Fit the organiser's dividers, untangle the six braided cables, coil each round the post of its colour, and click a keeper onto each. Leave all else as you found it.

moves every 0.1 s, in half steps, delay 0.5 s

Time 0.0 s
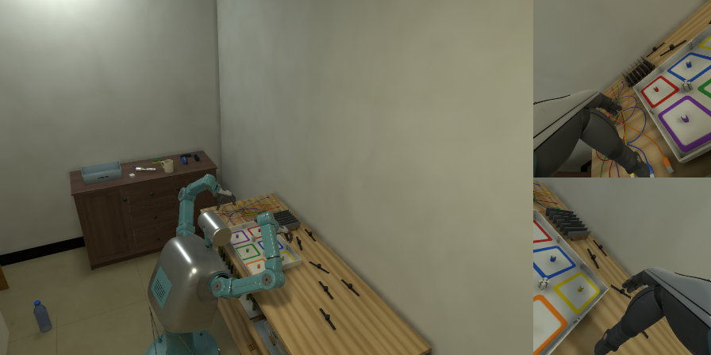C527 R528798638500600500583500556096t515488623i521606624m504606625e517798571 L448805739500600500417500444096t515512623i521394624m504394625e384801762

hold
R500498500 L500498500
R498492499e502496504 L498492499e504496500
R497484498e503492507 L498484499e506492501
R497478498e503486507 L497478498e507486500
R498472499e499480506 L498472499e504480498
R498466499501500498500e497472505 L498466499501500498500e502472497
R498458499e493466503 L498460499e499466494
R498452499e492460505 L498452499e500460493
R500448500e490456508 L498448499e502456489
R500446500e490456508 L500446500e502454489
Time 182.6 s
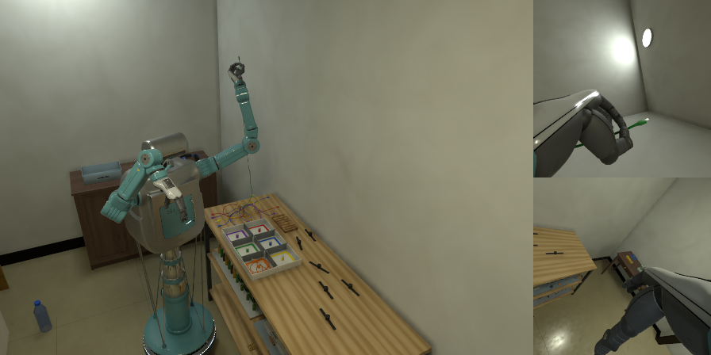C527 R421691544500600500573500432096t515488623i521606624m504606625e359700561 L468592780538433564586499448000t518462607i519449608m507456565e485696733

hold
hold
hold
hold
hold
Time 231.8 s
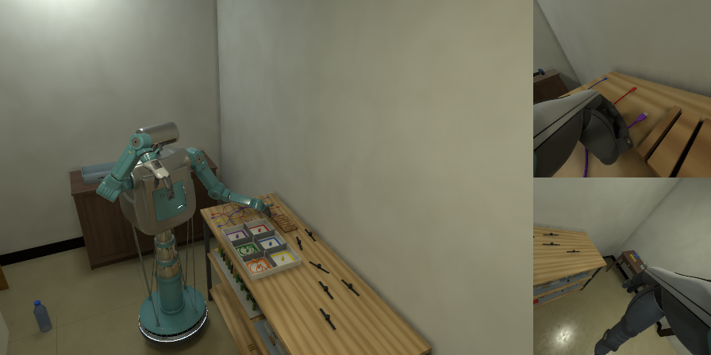C527 R400691584500600500573500431096t515488623i521606624m504606625e338700601 L519852786546588507510503401000t518462606i520449608m506456565e430796773

L450386505521488447500i501503498e441504527
L446382504520486449500t501496498
L446382507520484449500i501504497m500499499
L449380506520482449500t500495497e472502507
L454378507519480446500m500499498
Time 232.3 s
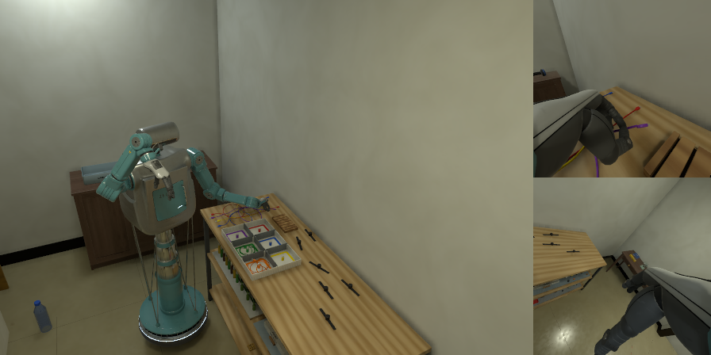C527 R400691584500600500573500431096t515488623i521606624m504606625e338700601 L517836787565574516513510401000t518462607i519449608m506456566e420799777

L459378505518478443500e490508478
L462376505518476441500e503510469
L466374502517476449500e513512459
L468372502515476464500e525508459
L471370501510476476500e542502467
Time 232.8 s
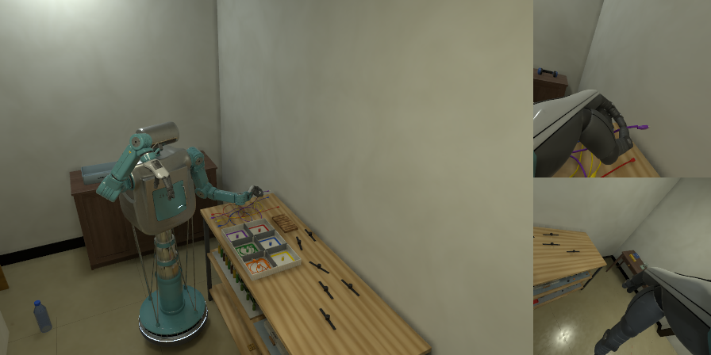C527 R400691584500600500573500431096t515488623i521606624m504606625e338700601 L503801789588530538533518408000t518462607i520449608m506455566e407800781

L471370501507476481500e558496479
L472370499507478481500e562496463
L475370499506480478500e567492452
L476370497504482474500
L479370496501484472500
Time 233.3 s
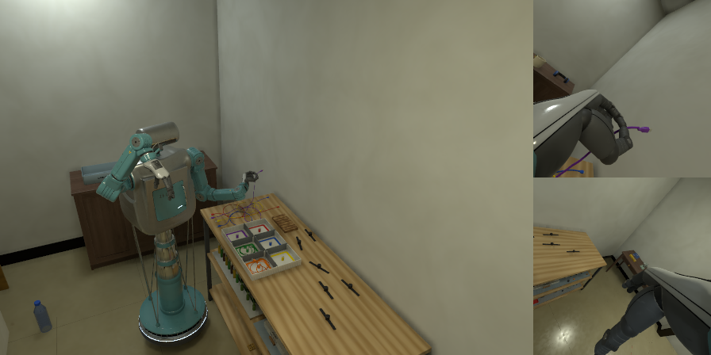C527 R400691584500600500573500431096t515488623i521606624m504606625e338700601 L494771791583491555555513418000t518462607i520449608m506455565e409802774

L482370496499488471500m500500499
L483370494500490469500
L482370491502492471500e602432478
L485370491501494472500e599420481
L486370489501496475500
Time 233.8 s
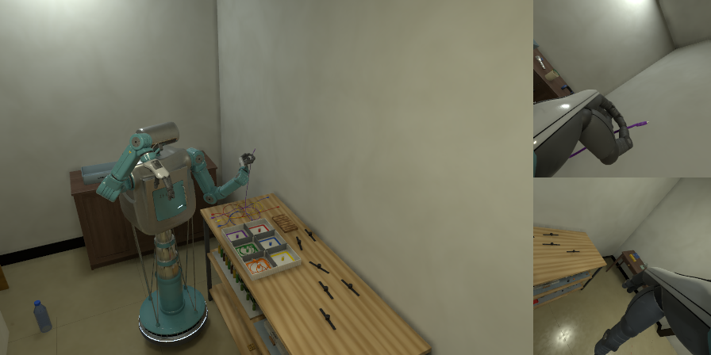C527 R400691584500600500573500431096t515488623i521606624m504606625e338699601 L487736791568474568572504430000t518462607i520449608m506455565e426800764

L486370489504498479500
L484370488505500484500
L487370487507502488500
L489370484511504493500
L490370482513506498500
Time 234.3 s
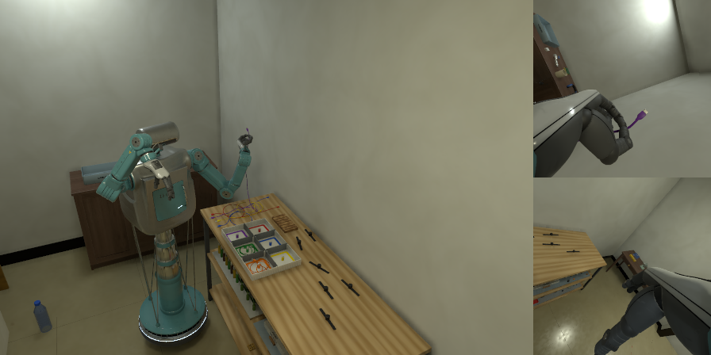C527 R400691584500600500573500431096t515488623i521606624m504606625e338700601 L482702789553459574576485437000t518462607i520449608m506455564e453784757

L488370481515508502500
L489370479516510505500
L490370478517512506500
L491370476519512507500
L492370474519512507500e496396476
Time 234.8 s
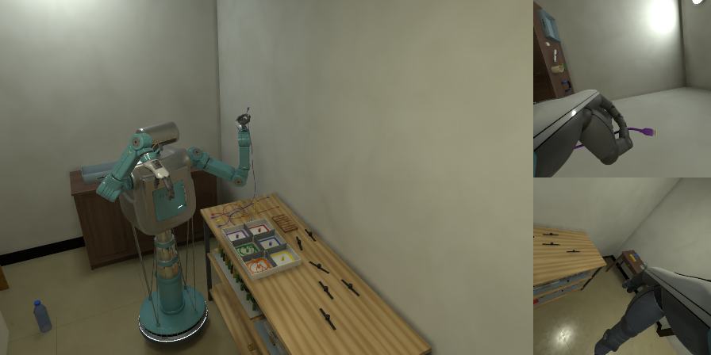C527 R401691584500600500573500431096t515488623i521606624m504606625e338700601 L478668786546449572574477437000t518462607i520449608m506455564e470758750

L493370472517514506500
L492370471517514506500
L493372470518516504500
L493374470518516502500
L494378471516518501500
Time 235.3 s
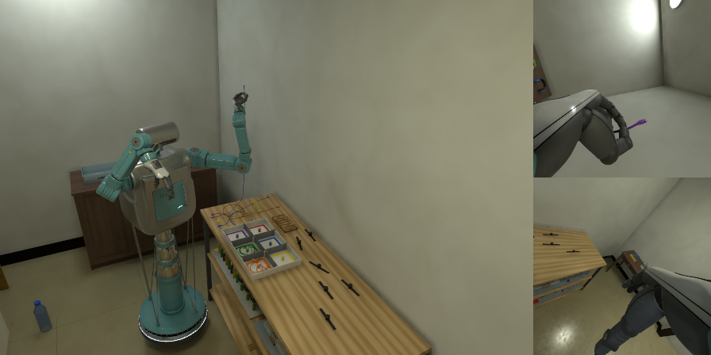C527 R400691584500600500573500431096t515488623i521606624m504606625e338700601 L475634781554443562570488429000t518462607i520449608m506455564e475731742

L495392474516518501500
L496410476514518499500
L498436480514520499500
L499458486513520498500
L501478491511514497500
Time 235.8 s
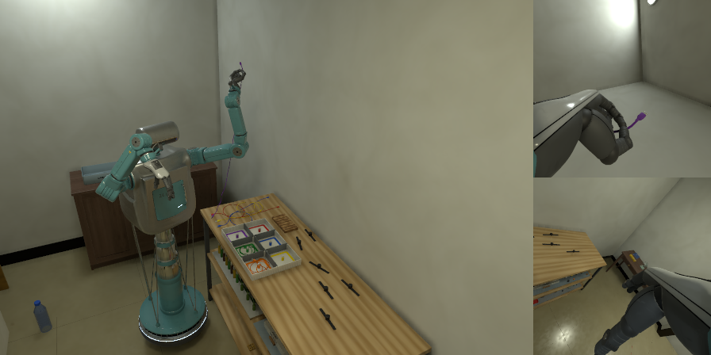C527 R400691584500600500573500431096t515488623i521606624m504606625e338699600 L473600774563438548562502421000t518462607i520449608m506455564e469703735

hold
L501498498503502499500
hold
hold
hold
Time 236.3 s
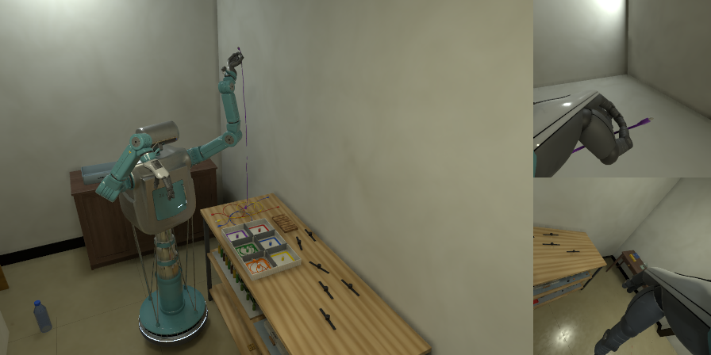C527 R400691584500600500573500431096t515488623i521606624m504606625e338699600 L472579769569434529548512413000t518462607i520449608m506455564e460686733

hold
hold
hold
hold
hold
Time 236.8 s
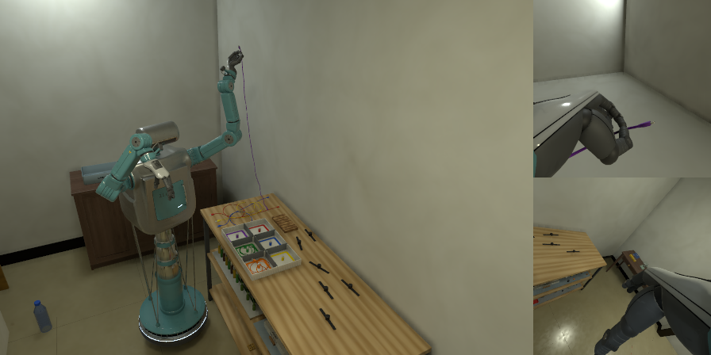C527 R400691584500600500573500431096t515488623i521606624m504606625e338699600 L472578768569433526546513412000t518462607i520449608m506455564e460686733

hold
hold
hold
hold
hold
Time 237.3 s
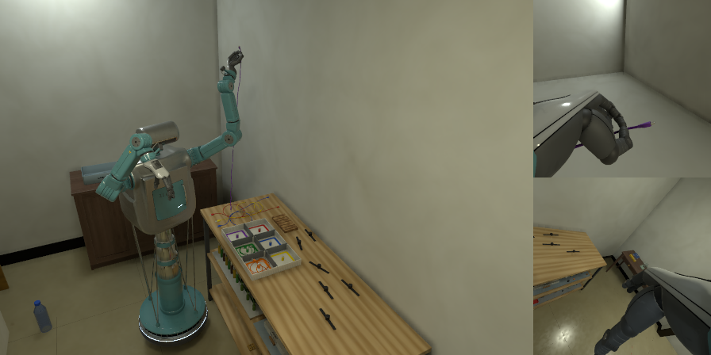C527 R400691584500600500573500431096t515488623i521606624m504606625e338699600 L472578768569433526546513412000t518462607i520449608m506455564e460687733

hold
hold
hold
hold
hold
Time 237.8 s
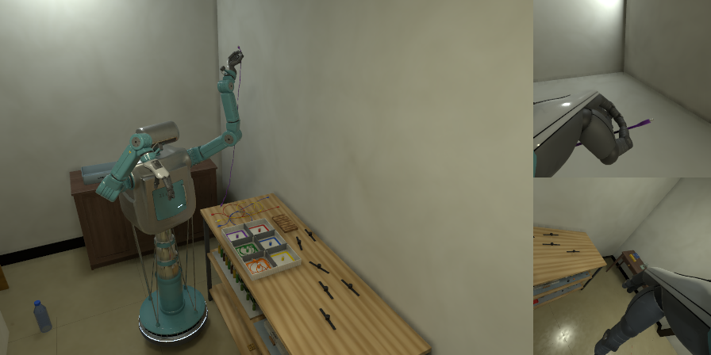C527 R400691584500600500573500431096t515488623i521606624m504606625e338699600 L472578768569433526546513412000t518462607i520449608m506455564e460687733

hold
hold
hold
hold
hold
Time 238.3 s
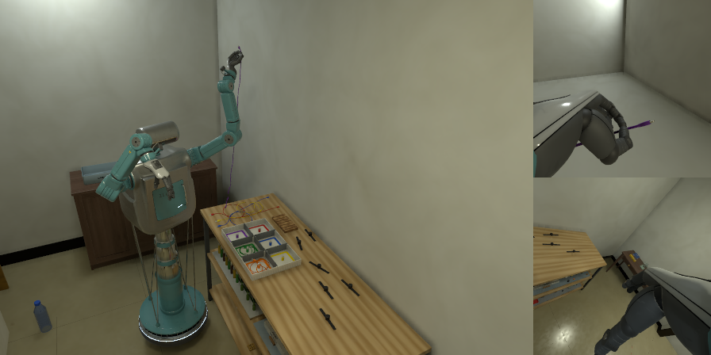C527 R400691584500600500573500431096t515488623i521606624m504606625e338699600 L472578768569433526546513412000t518462607i520449608m506455564e460687733

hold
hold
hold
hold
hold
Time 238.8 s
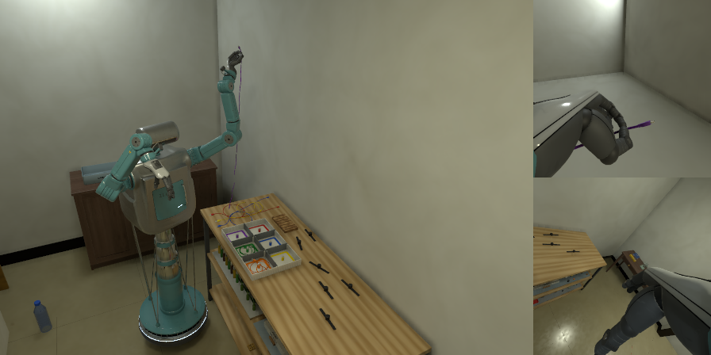C527 R400691584500600500573500431096t515488623i521606624m504606625e338699600 L472578768569433526546513412000t518462607i520449608m506455564e460687733

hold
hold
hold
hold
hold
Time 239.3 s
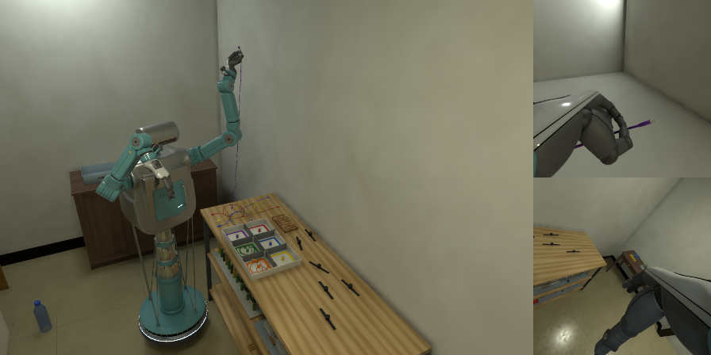C527 R400691584500600500573500431096t515488623i521606624m504606625e338699600 L472578768569433526546513412000t518462607i520449608m506455564e460687733

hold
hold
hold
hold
B498501500
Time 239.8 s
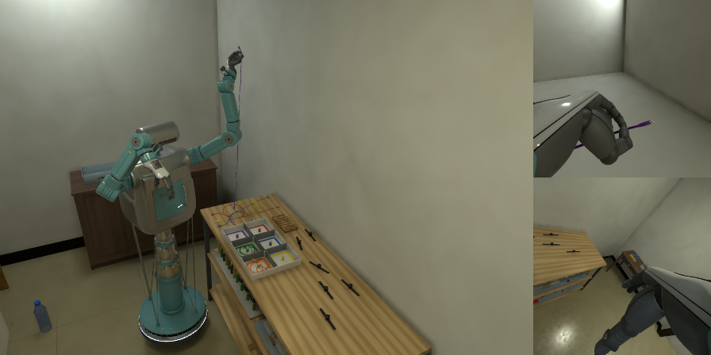C527 R400691584500600500573500431096t515488623i521606624m504606625e338699600 L472578768569433526546513412000t518462607i520449608m506455564e460687733

B488504500
B473509500
B460514501
B451518501
Lt500497498i500503498m500500501 B448519501
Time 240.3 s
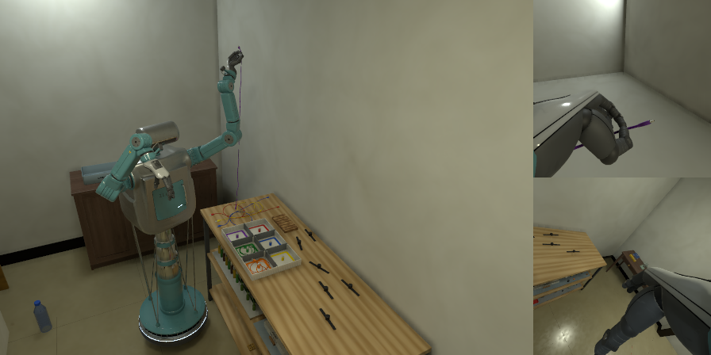C527 R400691584500600500573500431096t515488623i521606624m504606625e338699600 L472578768569433526546513412000t518462607i520449608m506455564e460687733

Lm500501502 B452517500
Lm500501503 B461514500
B475509500
B490504501
Lm500500501
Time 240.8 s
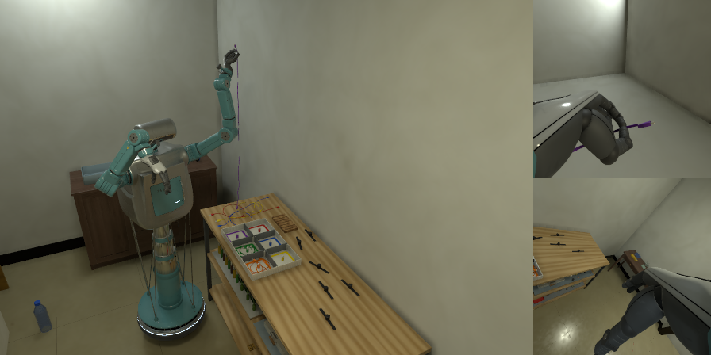C527 R391691602500600500573500432096t515488623i521606624m504606625e328699621 L462578786569433527547513412000t518462607i520449608m506455564e449686754

hold
hold
L496500507
hold
hold
